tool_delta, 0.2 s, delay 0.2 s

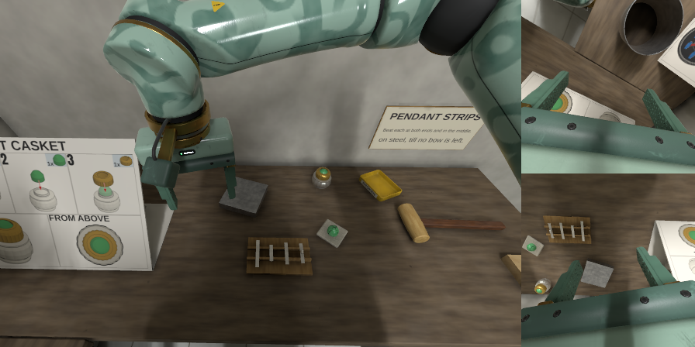R -92 280 231, 0 100 0, -97 0 -24, 80. L -427 329 42, 0 100 1, -95 0 -31, 110. Base. Head -15 45. Camera 532, 0 71 71, 100 0 0

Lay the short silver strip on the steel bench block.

R511423567500500517495 L500499500 B500500500
